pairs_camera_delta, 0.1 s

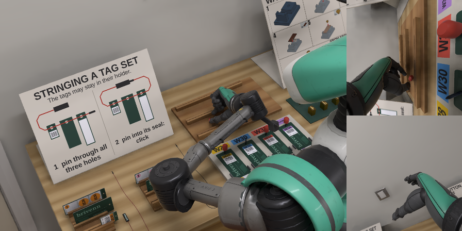R 230 -365 1339, -89 14 43, 8 -88 47, 96, tips 15 -12 123, 21 106 124, 4 106 125, -13 107 122, -28 104 102. L 123 0 1591, -62 46 63, -20 69 -70, 11, tips 15 -28 124, 15 -65 125, 6 -44 74, -10 -40 66, -22 -39 59. Camera 1995, -7 -72 -69

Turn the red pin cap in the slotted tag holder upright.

R: position x=+0 y=+0 z=+0 | L: position x=-1 y=+10 z=+9 grip=-1 index index_x=+0 index_y=-1 index_z=-1 middle middle_x=+0 middle_y=+0 middle_z=+0 ring ring_x=+0 ring_y=+0 ring_z=+0 little little_x=+0 little_y=+0 little_z=+0
